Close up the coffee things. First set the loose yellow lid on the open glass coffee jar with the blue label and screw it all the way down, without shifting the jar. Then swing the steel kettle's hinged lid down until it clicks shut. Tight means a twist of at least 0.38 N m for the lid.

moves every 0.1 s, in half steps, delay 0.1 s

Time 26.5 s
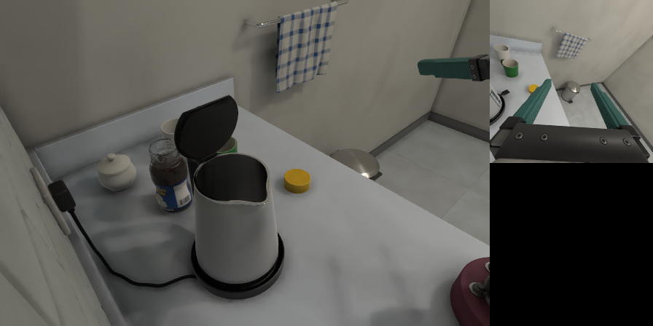C539 R563537349496537593593467517080

hold
R497508508496504500500
R491524518489508501500
R486546533477516508500
R479572543464524517500
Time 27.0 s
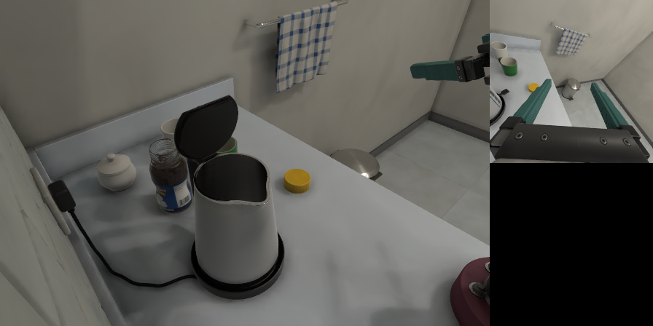C539 R562542353501544590594470514080

R475590547453532527500
R472600542449536536500
R470606536444538539500
R463612533438540537500
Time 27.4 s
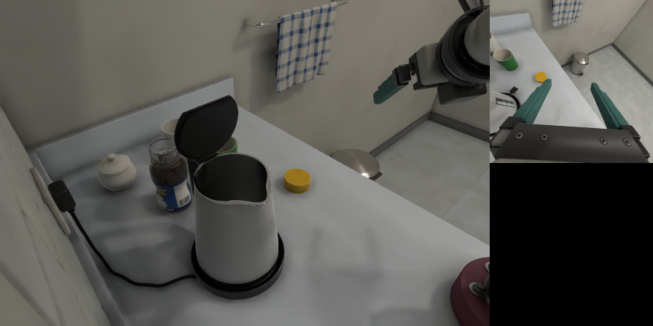C539 R557562362509573568600492495080

R460608539439540539500
R456600550445542542500
R454594554447544541500
R453592552446544540500
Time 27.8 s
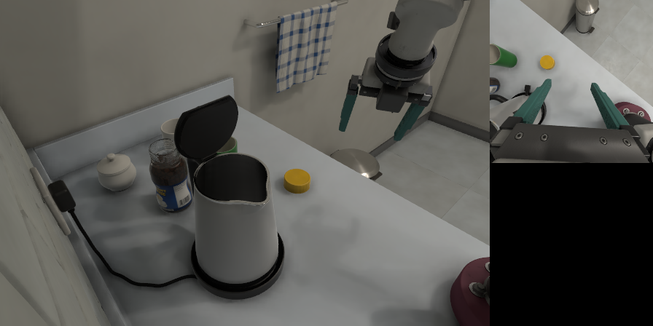C539 R548583371502595530593509464080

R452590555446542540500
R452586564452542541500
R452588568452544541500
R452590571450546538500
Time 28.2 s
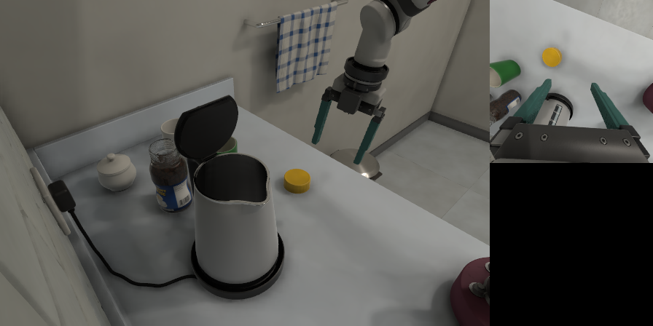C539 R540599381483599500577513437080

R452586568452544537500
R456580562454540538500
R464564551464532535500
R472546542476524526500
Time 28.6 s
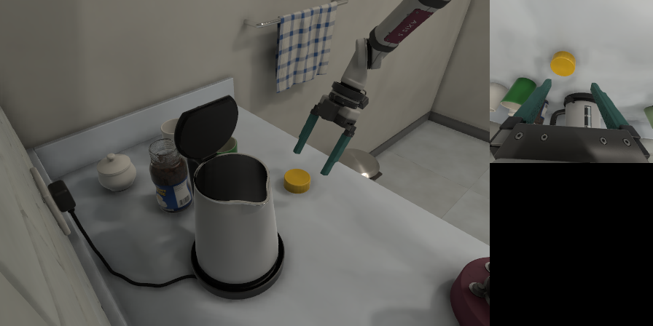C539 R530617395453585474551502414080

R484528529487516518500
hold
hold
hold
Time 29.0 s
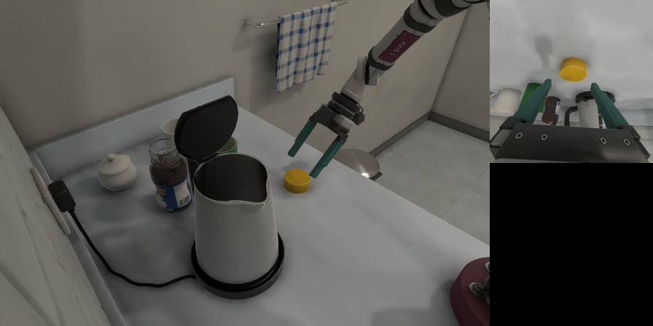C539 R528621398445579473545500411080

hold
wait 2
R496514497
R490528494
R486542491
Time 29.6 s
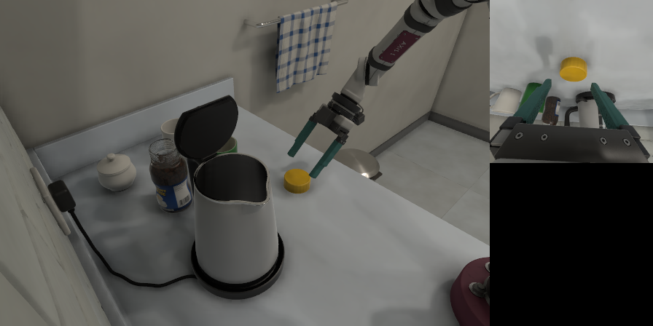C539 R527623398445579473545501411080

R485546490
R489542492498502501500
R492530493498502501460
R496516497500500500460
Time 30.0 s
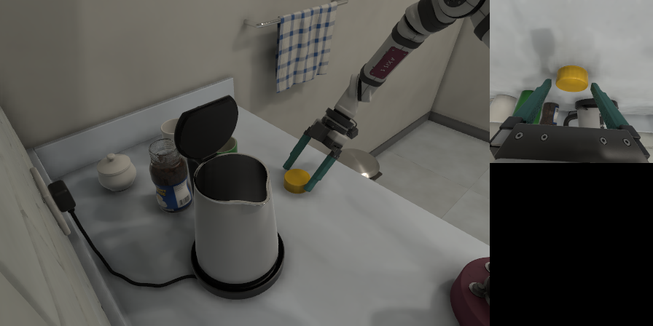C539 R525631396445579472544500410080

R499506498502500499460
R500500500
R500498500500500500460
R500500500500500500490
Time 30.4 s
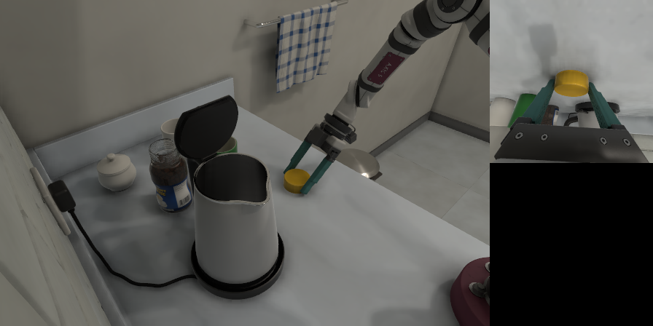C539 R524633396445579473544500410064

R500500500500500500490
R500500500500500500490
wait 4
R498476501
R491448500
R474422498500502500500
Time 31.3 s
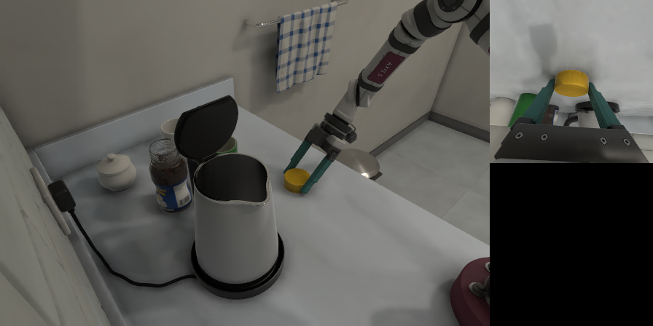C539 R524630396445579473544500410064

R452408496
R432404491498502501500
R418412487498504501500
R410418484498506501500
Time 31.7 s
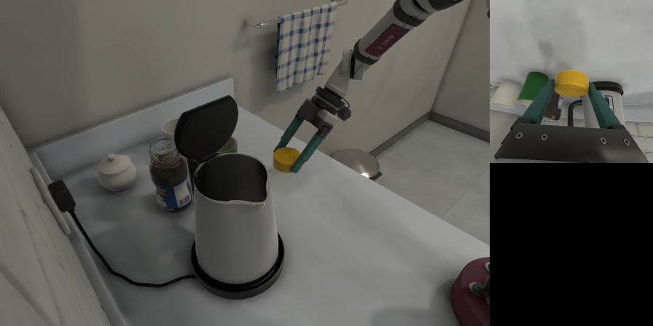C539 R516614395445579474543500410064

R406422484
R403428483499506503500
R400432483499506503500
R398436482499506503500
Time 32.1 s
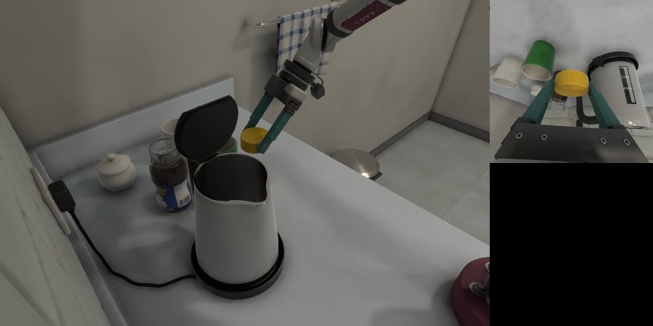C539 R497598392445580475540500408064

R394442484499506503500
R390448484499506503500
R390456484501506502500
R396466483502506504500
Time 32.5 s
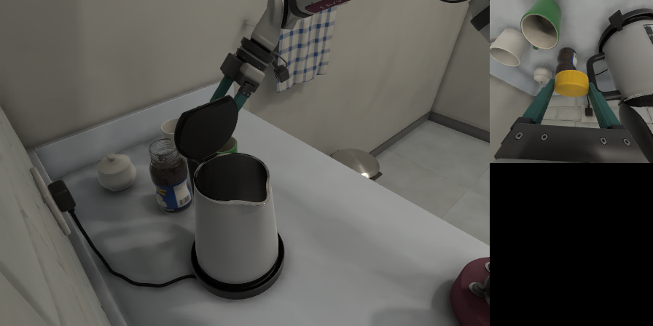C539 R475585388444579477536499407064

R403474483500506504500
R425482486499506503500
R449490489
R472496494
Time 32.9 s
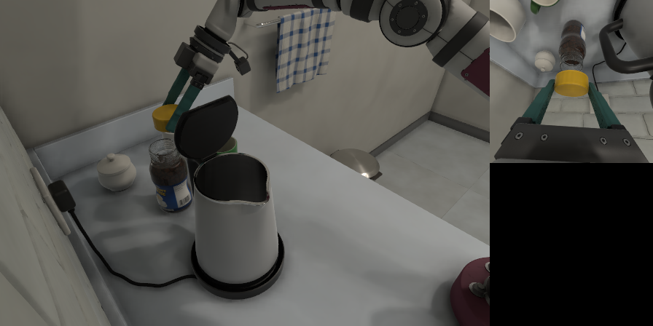C539 R455579384443579480532499405064

hold
R497500499
hold
hold
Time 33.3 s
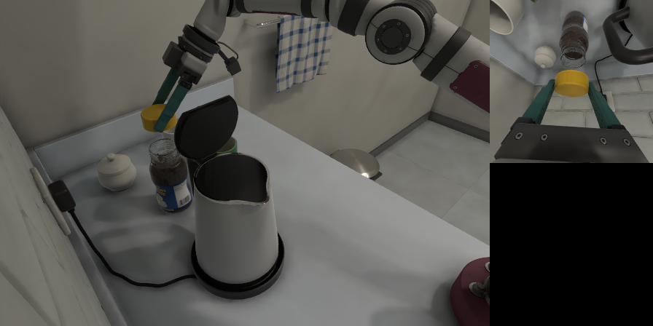C539 R453579383442579480532500405064

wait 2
R500512500500498504500
R500524500497492508500
R501532502497488511500
R501538502495486512500
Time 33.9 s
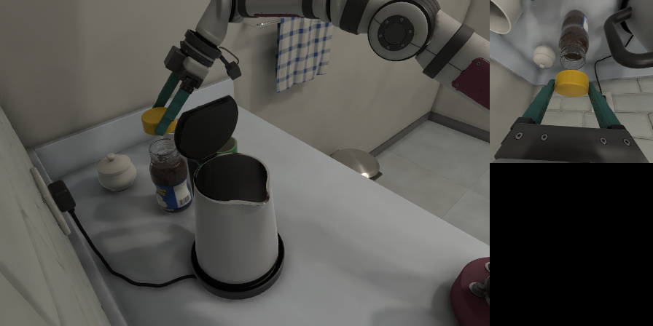C539 R453582383440577477535500407064

R500540500495486512500
R499536498497486511500
R499526498
R497518499499496503500
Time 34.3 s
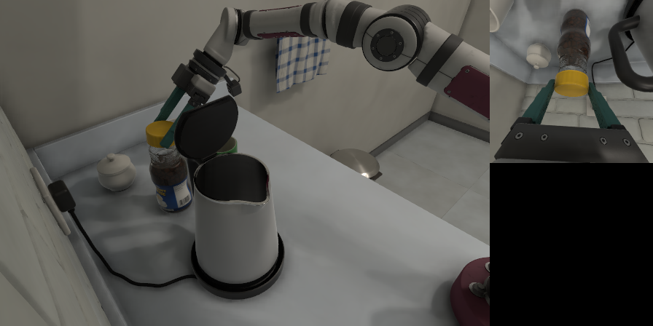C539 R453589383437571469544500410064

R496512497
R495508498
R496508497503500494500
R497510499505500488500
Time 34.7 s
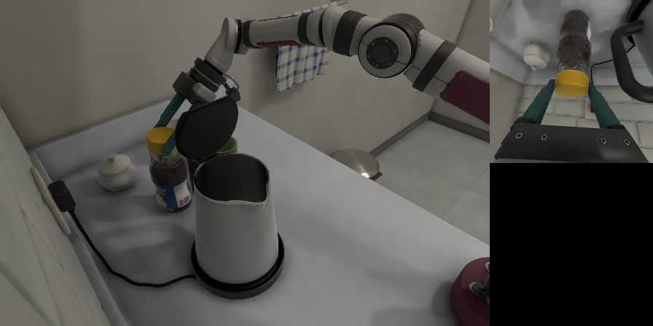C539 R452592383437571468545500411064

R498514501508500485500
R500514500506500486500
R500510500504502491500
hold
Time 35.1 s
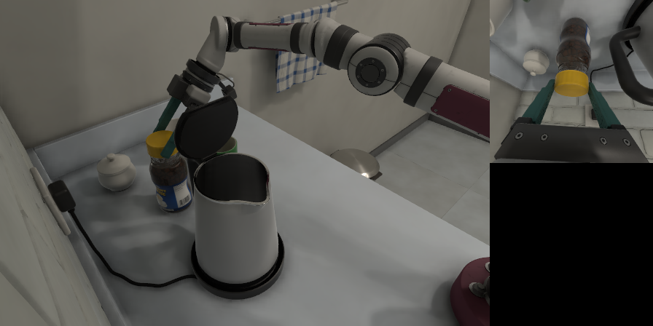C539 R452594383444578472545500411064

hold
hold
R500506500
R500514500
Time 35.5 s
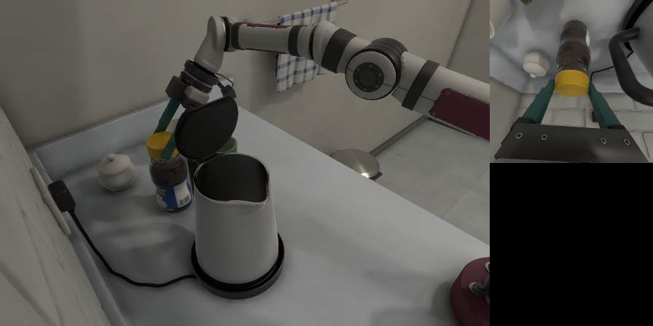C539 R452595383445579472545500410064

R502522499499500498500
R501524497
R501520497499504498500
R499522498498510496500
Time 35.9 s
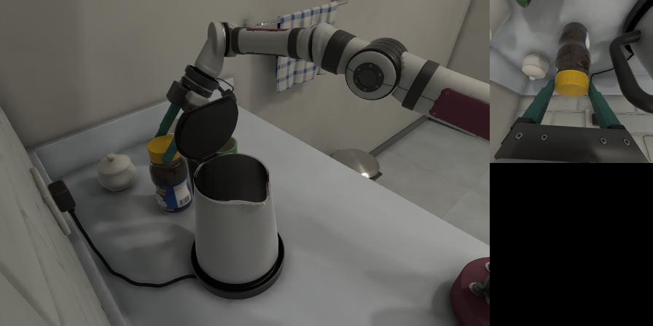C539 R452597383444579473544500410064

R499524498498524496500
R500524500498538496500
R502524499500548496500
R503524501500554496500
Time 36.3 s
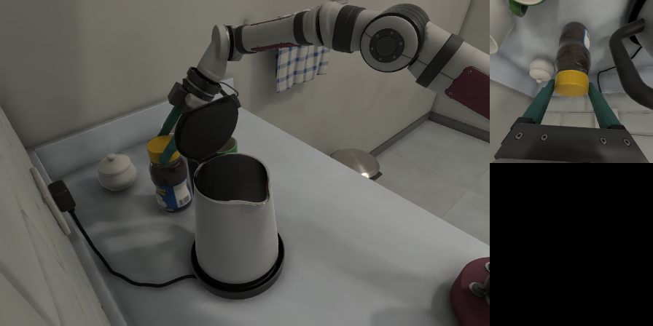C539 R452597383440579484526500403064

R504526503500556496500
R504526503499554494500
R504526503497546495500
R504524503498534496500
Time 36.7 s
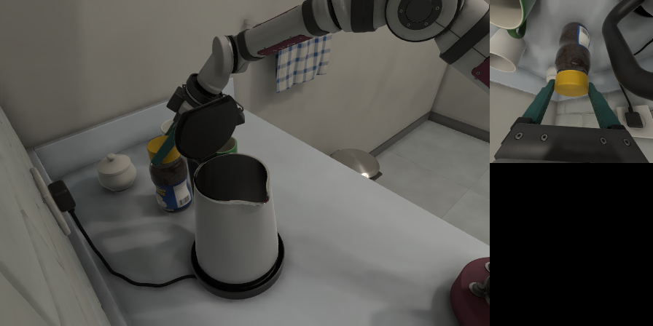C539 R452597384439578509485500401064

R503514501499518498500
R501502502499508498516
R501500502
hold
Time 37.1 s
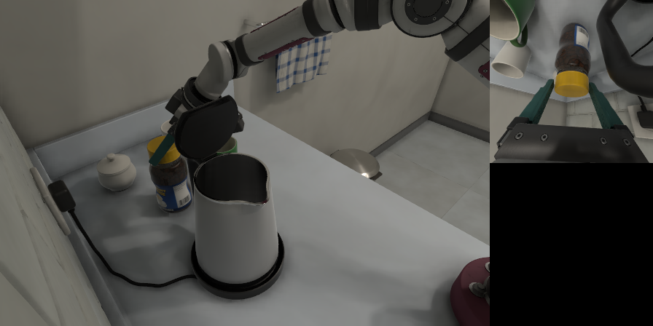C539 R452597384440579514477500403080

hold
R500500500500496500500
R499498498500476500500
R498498496500452500500
